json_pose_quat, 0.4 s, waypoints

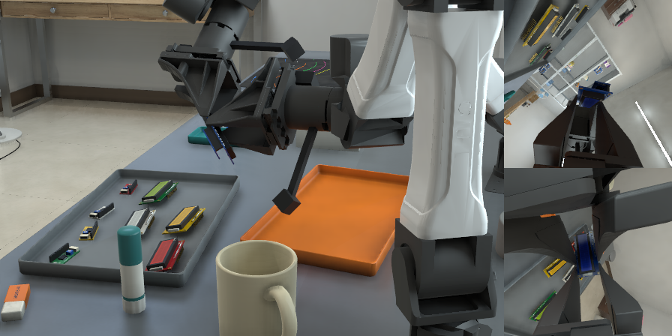R 418 97 158, -1 77 -63, 0 63 77, 35. L 399 110 147, 100 4 -4, 0 64 77, 35. Camera -25 872 401, 42 -85 -33, -90 -44 -1
{"right": {"position": [0.418, 0.097, 0.158], "rotation": [0.004, 0.003, -0.904, -0.428], "gripper": 0.035}, "left": {"position": [0.399, 0.110, 0.147], "rotation": [0.622, 0.292, 0.658, 0.306], "gripper": 0.035}}

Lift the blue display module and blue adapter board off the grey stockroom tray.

{"right": {"position": [0.418, 0.097, 0.155], "rotation": [0.002, 0.003, -0.904, -0.427], "gripper": 0.025}, "left": {"position": [0.399, 0.110, 0.149], "rotation": [0.622, 0.288, 0.660, 0.308], "gripper": 0.050}}
